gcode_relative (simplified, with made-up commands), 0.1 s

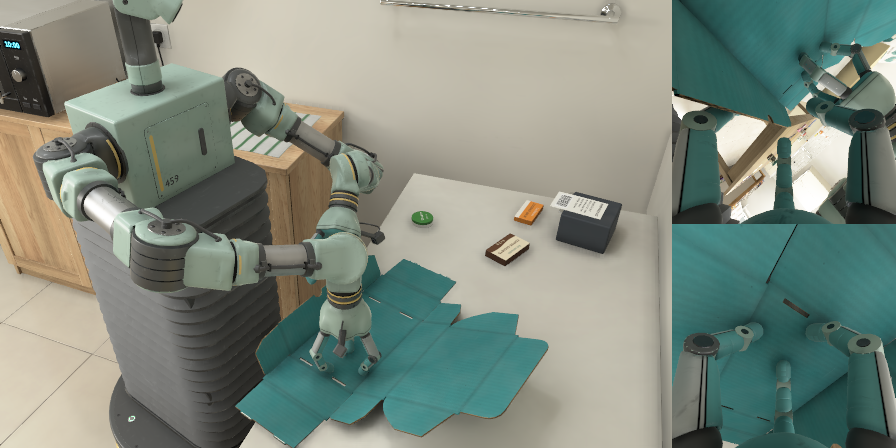R 567 -65 16, 2 0 -100, -100 -3 -2, 51, tips 0 -34 146, 29 18 145, -28 16 145. L 454 30 86, 32 -72 -61, 93 11 36, 61, tips 0 36 147, 36 -25 147, -31 -18 147. Base. Camera 1042 -679 848, -52 65 -56, 79 61 -3

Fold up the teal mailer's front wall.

T1 G91 G1 X0.0 Y0.0 Z0.0 A0.0 B0.0 C0.0 S52.3
T2 G91 G1 X10.0 Y0.5 Z-3.4 A0.0 B0.0 C0.0 S52.2
T2 M100 (index) -1.2 1.5 -1.0
